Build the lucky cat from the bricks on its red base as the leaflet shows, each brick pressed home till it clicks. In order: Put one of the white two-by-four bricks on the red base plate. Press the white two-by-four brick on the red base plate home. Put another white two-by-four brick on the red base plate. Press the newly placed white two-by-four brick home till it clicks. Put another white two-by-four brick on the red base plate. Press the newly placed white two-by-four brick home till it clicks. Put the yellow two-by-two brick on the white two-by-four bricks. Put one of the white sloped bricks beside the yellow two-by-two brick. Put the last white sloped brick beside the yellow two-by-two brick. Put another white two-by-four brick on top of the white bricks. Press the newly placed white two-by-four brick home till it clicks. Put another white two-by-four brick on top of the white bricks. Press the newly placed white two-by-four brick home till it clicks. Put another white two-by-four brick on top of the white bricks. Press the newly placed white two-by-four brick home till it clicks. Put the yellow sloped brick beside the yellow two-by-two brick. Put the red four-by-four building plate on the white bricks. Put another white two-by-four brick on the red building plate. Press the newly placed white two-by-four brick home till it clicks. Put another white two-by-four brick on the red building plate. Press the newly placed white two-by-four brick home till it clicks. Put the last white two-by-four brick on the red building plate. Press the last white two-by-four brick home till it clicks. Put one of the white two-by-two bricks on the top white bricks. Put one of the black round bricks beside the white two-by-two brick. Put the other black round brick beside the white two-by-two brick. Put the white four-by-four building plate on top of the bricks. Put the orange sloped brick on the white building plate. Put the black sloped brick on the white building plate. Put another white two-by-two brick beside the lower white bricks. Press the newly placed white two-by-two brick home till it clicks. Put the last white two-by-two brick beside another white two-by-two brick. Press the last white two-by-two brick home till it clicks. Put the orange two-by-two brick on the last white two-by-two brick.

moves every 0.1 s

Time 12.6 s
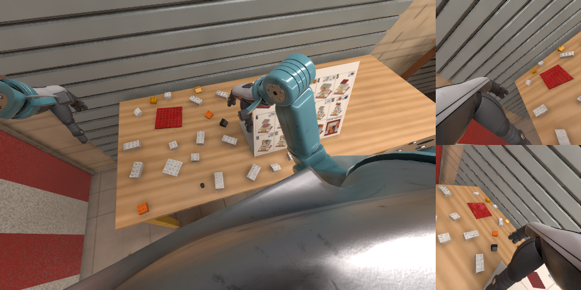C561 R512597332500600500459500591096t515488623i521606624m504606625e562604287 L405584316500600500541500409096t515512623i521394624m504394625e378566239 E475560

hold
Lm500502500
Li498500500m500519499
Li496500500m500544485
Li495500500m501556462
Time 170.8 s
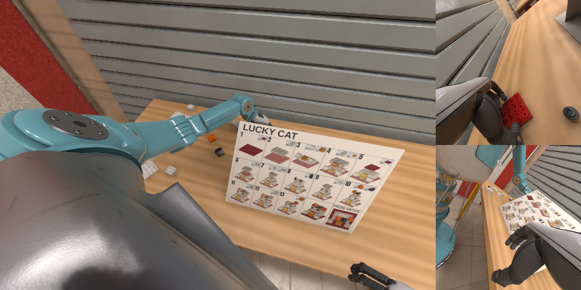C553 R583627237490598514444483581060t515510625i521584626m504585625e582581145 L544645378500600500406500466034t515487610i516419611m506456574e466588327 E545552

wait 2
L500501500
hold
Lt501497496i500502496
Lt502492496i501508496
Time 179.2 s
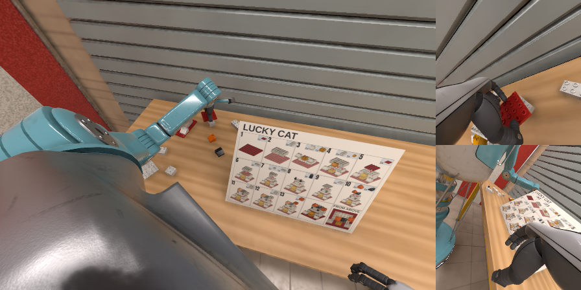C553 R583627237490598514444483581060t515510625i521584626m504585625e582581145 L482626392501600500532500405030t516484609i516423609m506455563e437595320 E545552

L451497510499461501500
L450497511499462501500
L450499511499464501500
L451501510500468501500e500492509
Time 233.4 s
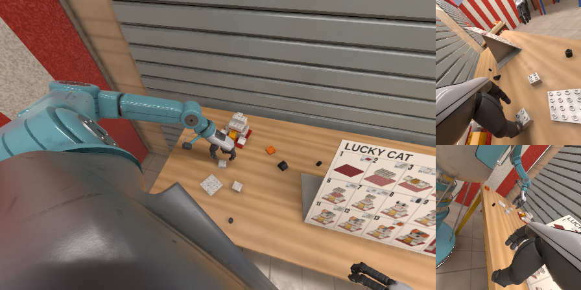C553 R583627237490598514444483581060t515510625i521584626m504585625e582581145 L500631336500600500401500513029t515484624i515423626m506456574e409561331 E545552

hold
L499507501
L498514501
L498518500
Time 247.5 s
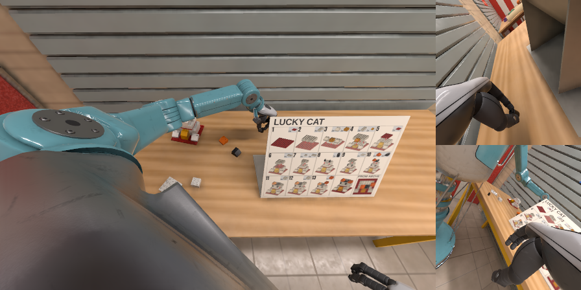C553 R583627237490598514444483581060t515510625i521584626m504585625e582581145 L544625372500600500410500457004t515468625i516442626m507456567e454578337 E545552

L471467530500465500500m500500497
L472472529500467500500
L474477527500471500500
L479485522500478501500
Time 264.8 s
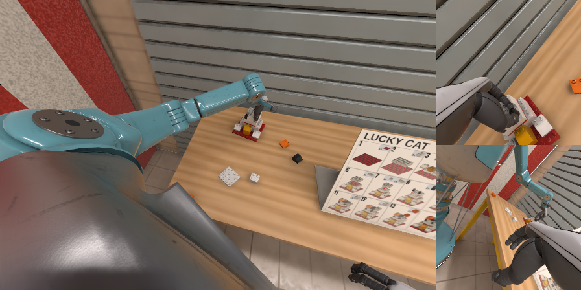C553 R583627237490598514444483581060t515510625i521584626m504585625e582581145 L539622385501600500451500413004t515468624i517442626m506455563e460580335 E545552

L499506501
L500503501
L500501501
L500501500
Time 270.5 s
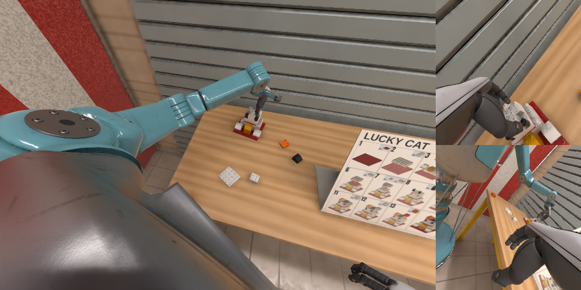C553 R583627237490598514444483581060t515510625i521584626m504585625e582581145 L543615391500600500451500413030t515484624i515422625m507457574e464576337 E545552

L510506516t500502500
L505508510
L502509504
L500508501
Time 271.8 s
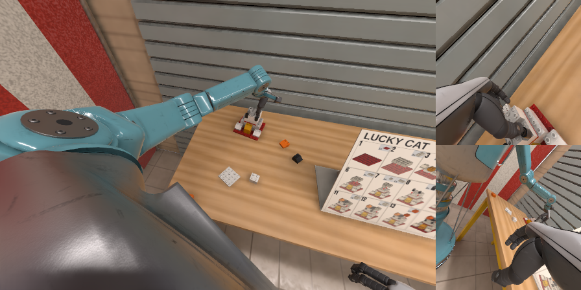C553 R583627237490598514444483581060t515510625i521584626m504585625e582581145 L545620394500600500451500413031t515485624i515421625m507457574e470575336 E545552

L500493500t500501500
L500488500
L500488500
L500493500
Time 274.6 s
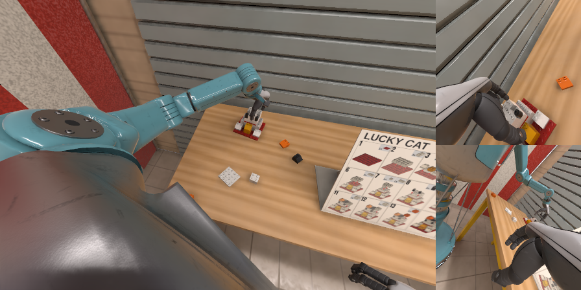C553 R583627237490598514444483581060t515510625i521584626m504585625e582581145 L538615380500600500428501430046t515494622i515410626m507457574e455577337 E545552

L476509454499537500500t500494491i500509486
L476510455499538500500t500498495i500504492
L476510456499538500500t500496493i500503492
L477511456499538500500t500496497i500501501
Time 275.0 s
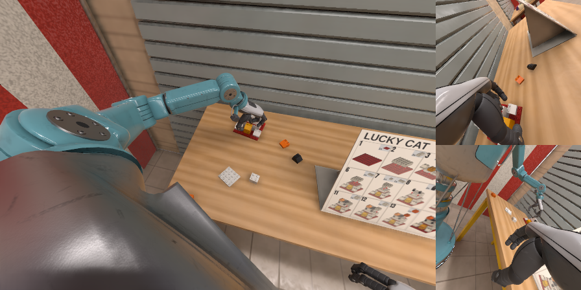C553 R583627237490598514444483581060t515510625i521584626m504585625e582581145 L527619361500600501402500478036t515489613i515418614m507457574e437576337 E545552

L477512456499538500500t500493497i501506500m500499498
L477513456499538500500t500499499i500501500m500499500
L477513456499538500500t501496499i501504498m500500499
L477515455499538500500t501493498i501507497m500500497
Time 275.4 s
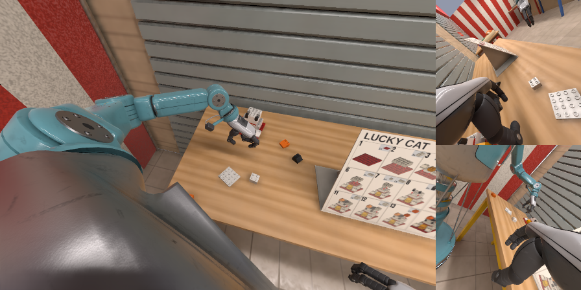C553 R583627237490598514444483581060t515510625i521584626m504585625e582581145 L517625343500600501406500533030t515484611i516422613m507456573e427574335 E545552

L476516455499537501500t501491498i501509497
L477517456499534501500m500500497
L479518460499528500500t499508500i499493499m500500504
L485517471499518500500i499490500
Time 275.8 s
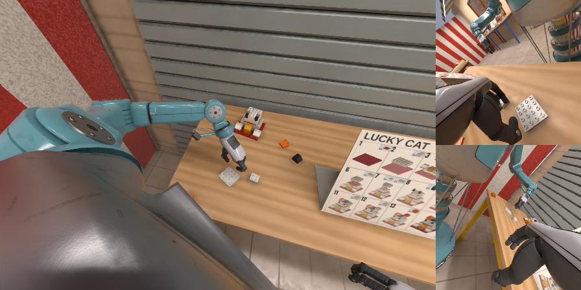C553 R583627237490598514444483581060t515510625i521584626m504585625e582581145 L508632325500600500429500571025t516481610i516425611m507457572e424575333 E545552

L491513483500508500500t499509500
L496508493
hold
hold
hold
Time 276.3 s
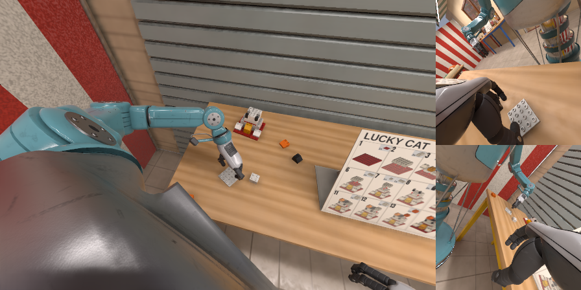C553 R583627237490598514444483581060t515510625i521584626m504585625e582581145 L506635322500600500432500573034t515487610i515419611m507456575e423576332 E545552

L501505501500497500500
L501512502499495501500
L500517501
L500518501500499500500
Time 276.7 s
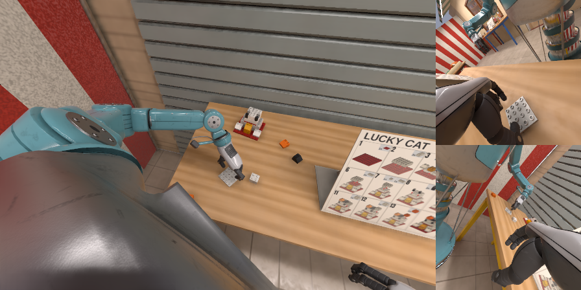C553 R583627237490598514444483581060t515510625i521584626m504585625e582581145 L506639323499600499429500570034t515487610i515419611m507456575e423577331 E545552

L500515500
L500512500
L500507500
hold
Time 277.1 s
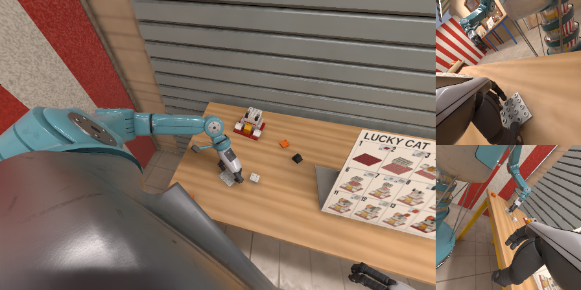C553 R583627237490598514444483581060t515510625i521584626m504585625e582581145 L506644323500600499429500570034t515487610i515419611m507456575e424580330 E545552

hold
L500499500500499500500
L499500500
L499502500
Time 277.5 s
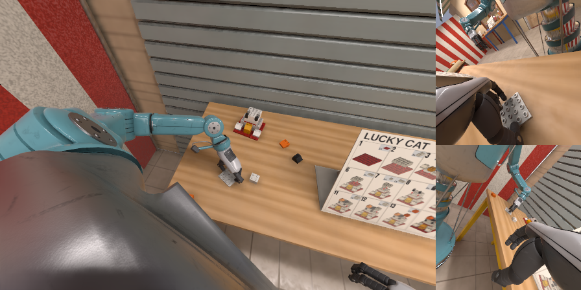C553 R583627237490598514444483581060t515510625i521584626m504585625e582581145 L506644323500600500428500570034t515487610i515419611m507456575e424579330 E545552

L500504500
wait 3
L500501500
hold
hold
Lt501495497i501505497
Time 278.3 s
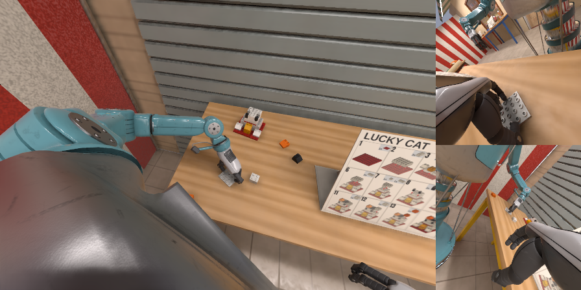C553 R583627237490598514444483581060t515510625i521584626m504585625e582581145 L506645323500600499428500570034t515487610i516419611m507456575e424580330 E545552

Lt502489497i502511497
Lt500499500i500502500m500500499
Lt500497500i500503499m500500497
Lt500493499i500506498
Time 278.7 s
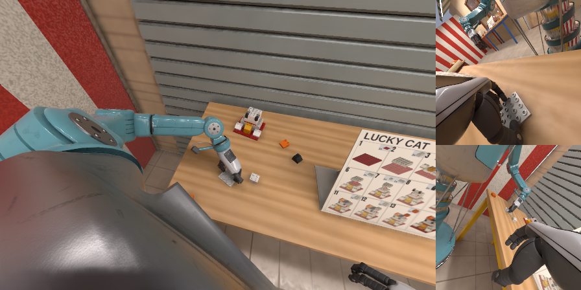C553 R583627237490598514444483581060t515510625i521584626m504585625e582581145 L506645323500600499428500570029t516484609i516423610m507456573e424580330 E545552

Lt501492498i501507497m500500497
L500500500m500500497
L500498500m500500497
L500497500m500500497
L500497500t500492499m500500497
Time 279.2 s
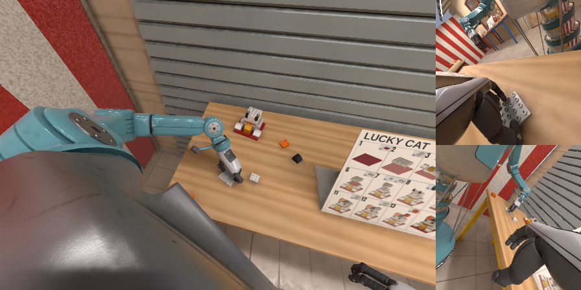C553 R583627237490598514444483581060t515510625i521584626m504585625e582581145 L506645323500600500428500570029t516484608i516423609m507456569e424580330 E545552

hold
Lm500500497
hold
L500495500m500500497
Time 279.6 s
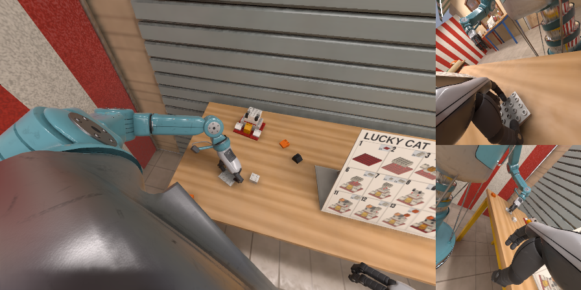C553 R583627237490598514444483581060t515510625i521584626m504585625e582581145 L506644323500600500428500570029t516484609i516423609m507456566e424579330 E545552

L500487500
L499478505501499500500
L496473515500498500500m500499499
L492471529500495500500
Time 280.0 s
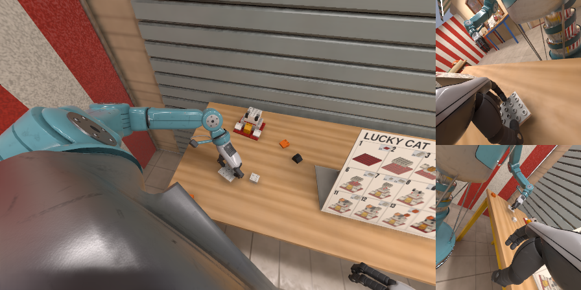C553 R583627237490598514444483581060t515510625i521584626m504585625e582581145 L506636326500600500427500569029t516484609i516423609m507456564e422575332 E545552

L489473542500491500500
L486476552500488500500
L485478556500486500500
L485479557500485500500
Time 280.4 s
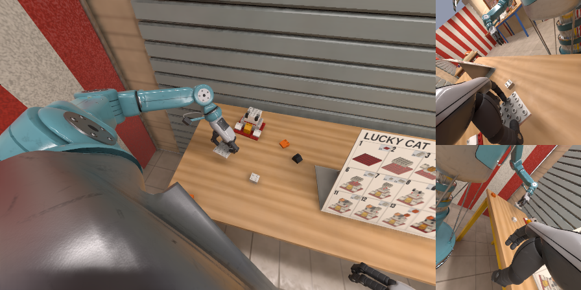C553 R583627237490598514444483581060t515510625i521584626m504585625e582581145 L500625346500600500417500556030t516484609i516423609m507455563e418567334 E545552

L485480557500485500500e499486506
L485481557500485500500
L485483557500485500500
L486486555501486500500
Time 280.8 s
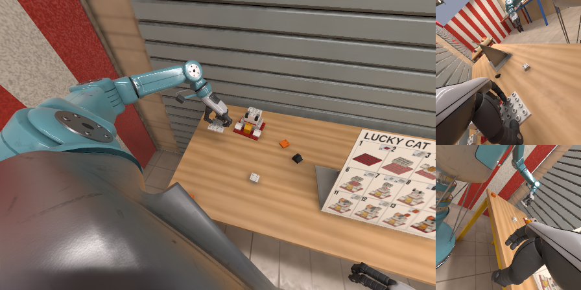C553 R583627237490598514444483581060t515510625i521584626m504585625e582581145 L494617371500600499407501536030t516484609i516423609m507455563e419563337 E545552

L487490550501488501500
L490495539501491501500
L493501526
L496504514501498500500
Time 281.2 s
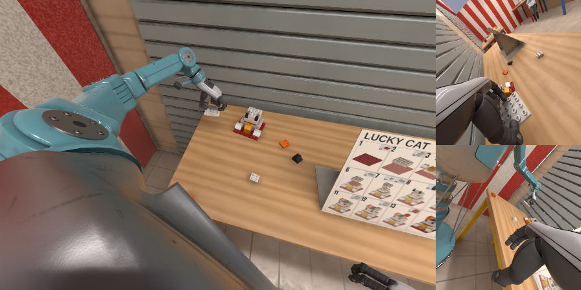C553 R583627237490598514444483581060t515510625i521584626m504585625e582581145 L490614387500600500403500523030t516484609i516423609m507455563e426564339 E545552

L499503505
hold
hold
hold
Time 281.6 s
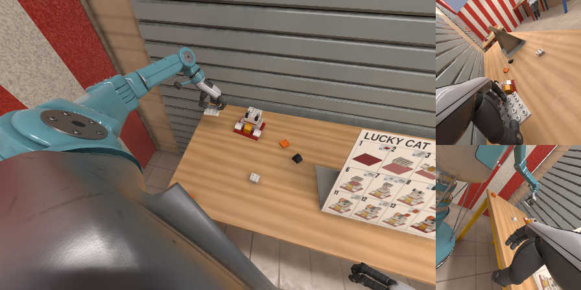C553 R583627237490598514444483581060t515510625i521584626m504585625e582581145 L489615389500600500403500523030t516484609i516423609m507455563e427564340 E545552

hold
hold
L499500500t499492498i501507498
hold
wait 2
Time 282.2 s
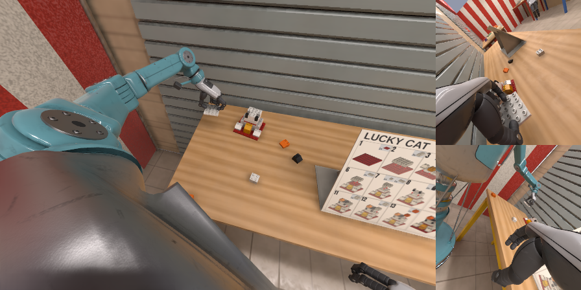C553 R583627237490598514444483581060t515510625i521584626m504585625e582581145 L489615389500600500403500523030t515484609i516423609m507455563e427564339 E545552

B501501495
B505504482
B511507465
B515510450
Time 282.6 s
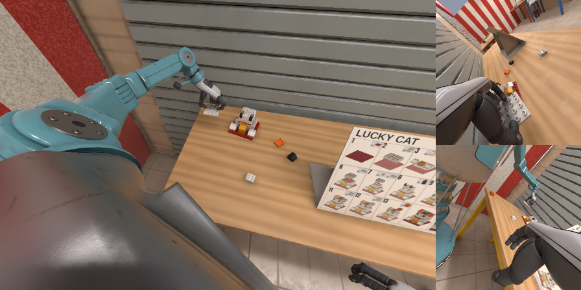C553 R583627237490598514444483581060t515510625i521584626m504585625e582581145 L489615389500600500403500523030t515484609i516423609m507455563e427564340 E545552

L501501501 B517512442
B517512442
B515510449
B511508462
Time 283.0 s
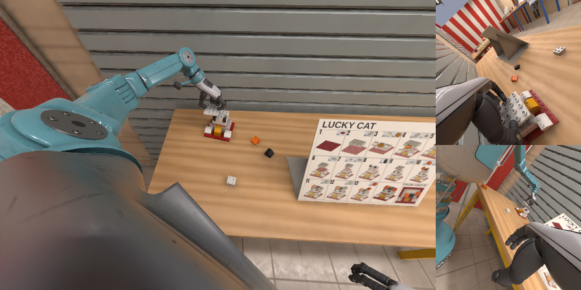C553 R583627237490598514444483581060t515510625i521584626m504585625e582581145 L489615389500600500403500523030t515484609i516423609m507455563e427564339 E545552

B505504481
hold
hold
hold
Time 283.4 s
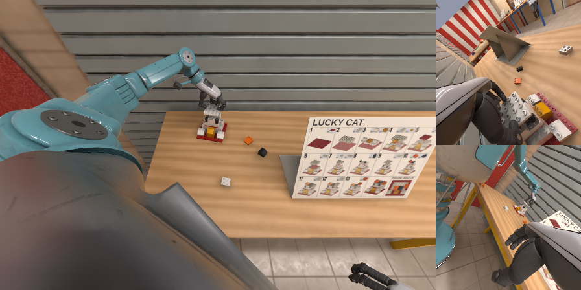C553 R583627237490598514444483581060t515510625i521584626m504585625e582581145 L489615389500600500403500523030t515484609i516423609m507455563e427564340 E545552

hold
hold
hold
L501506501500501500500
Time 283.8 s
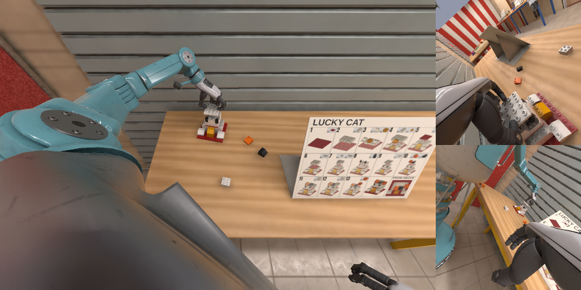C553 R583627237490598514444483581060t515510625i521584626m504585625e582581145 L489615389500600500403500523030t515484609i516423609m507455563e427564340 E545552

L502512501
L503514501500501500500
L502513501500502500500
L501510501
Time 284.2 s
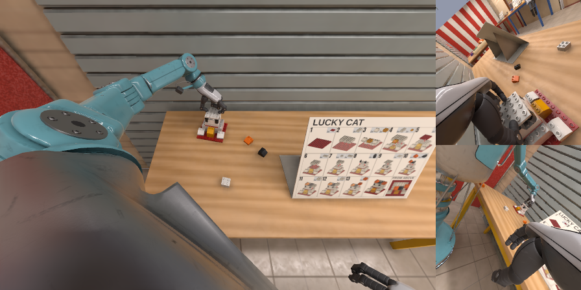C553 R583627237490598514444483581060t515510625i521584626m504585625e582581145 L490621389500600500403500525030t515484609i516423609m507455563e430566340 E545552

L501507500
L501503500
hold
L501502501
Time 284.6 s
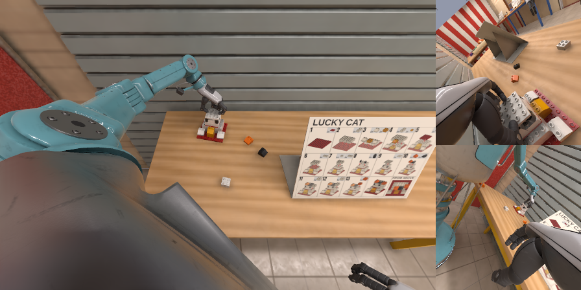C553 R583627237490598514444483581060t515510625i521584626m504585625e582581145 L490622390500600500403500525030t515484608i516422609m507455563e431567340 E545552

L501502502
L499502502
L498502501
L498502499
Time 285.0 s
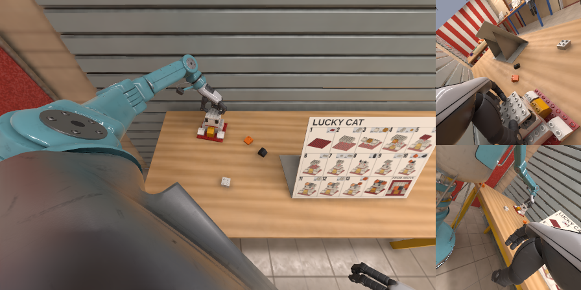C553 R583627237490598514444483581060t515510625i521584626m504585625e582581145 L490622390500600500403500525030t515483608i516422609m507455563e431567340 E545552

L498502498
L500502498t501493499
L502502499
hold
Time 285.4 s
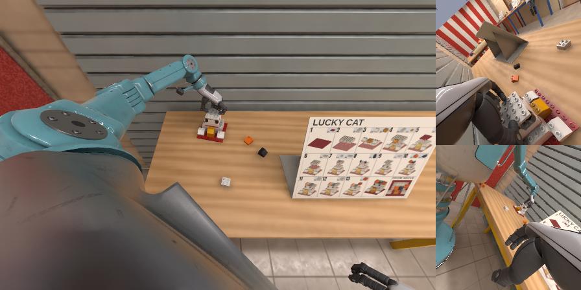C553 R583627237490598514444483581060t515510625i521584626m504585625e582581145 L491622390500600500403500525030t515483608i516422609m507455563e431567340 E545552

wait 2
L500500500
L500498500
L499498500
L498499501500499500500
L498501501
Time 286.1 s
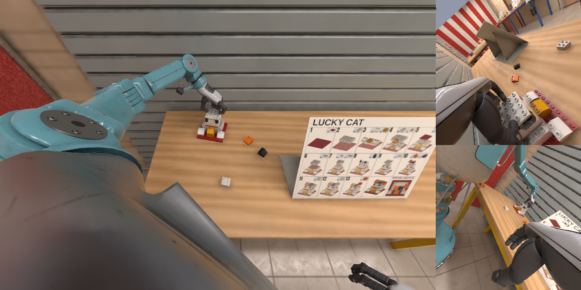C553 R583627237490598514444483581060t515510625i521584626m504585625e582581145 L490622390500600500403500525030t515483608i516422609m507455563e430567340 E545552

L499503500
L500502501
L500502501
L499502500
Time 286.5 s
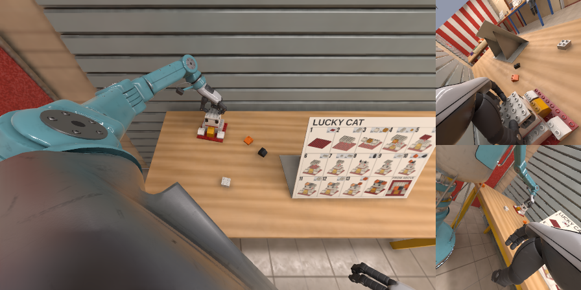C553 R583627237490598514444483581060t515510625i521584626m504585625e582581145 L490622390500600500403500524030t515483608i516422609m507455563e431567340 E545552

L498502499
L499502498
L501501498
L502501499
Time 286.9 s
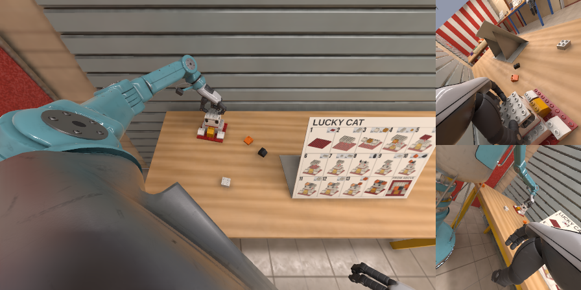C553 R583627237490598514444483581060t515510625i521584626m504585625e582581145 L490622389500600500403500524030t515483608i516422609m507455563e430567339 E545552

L502501501
L501501502t502493498i501507499
L499501502
hold
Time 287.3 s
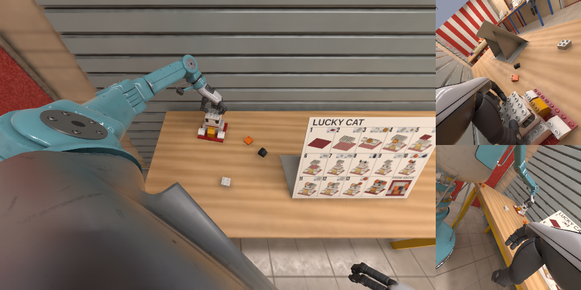C553 R583627237490598514444483581060t515510625i521584626m504585625e582581145 L490622390500600500403500525030t515483608i516422609m507455563e431567340 E545552

hold
hold
L499504500
L499507500501500501500
L499510499501500502500
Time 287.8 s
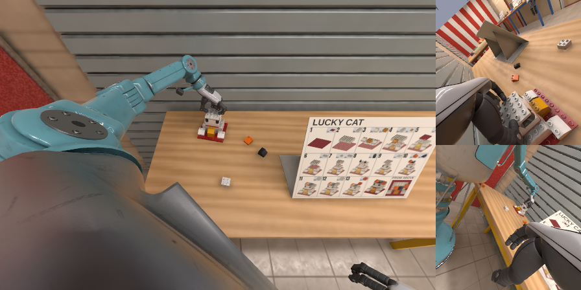C553 R583627237490598514444483581060t515510625i521584626m504585625e582581145 L490622390501600501403500525030t516483607i516422609m507455563e431567340 E545552

L498513498500500503500
L497515498
L497517497500500503500
L497517497
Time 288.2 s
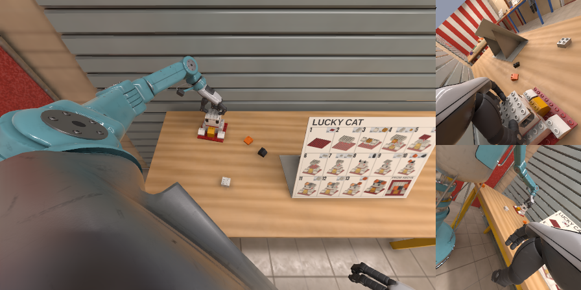C553 R583627237490598515444482581060t515510625i521584626m504585625e582581146 L490623390499600502403499524030t515484607i516422607m507455563e431567340 E545552

hold
hold
L497518497
L497520497499501503500
